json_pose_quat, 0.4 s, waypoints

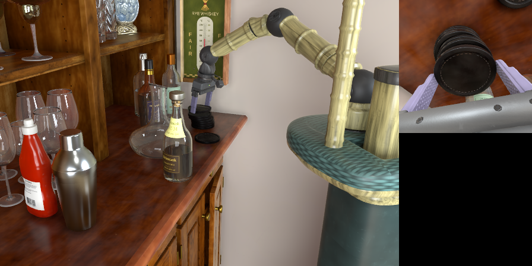R 640 302 84, 13 11 -98, -65 76 0, 98. Camera -823 741 540, 90 -27 -35, -28 -96 1
{"arm": {"position": [0.640, 0.302, 0.084], "rotation": [0.081, -0.342, 0.936, 0.032], "gripper": 0.098}}

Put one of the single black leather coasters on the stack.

{"arm": {"position": [0.639, 0.301, 0.083], "rotation": [0.083, -0.342, 0.936, 0.031], "gripper": 0.096}}
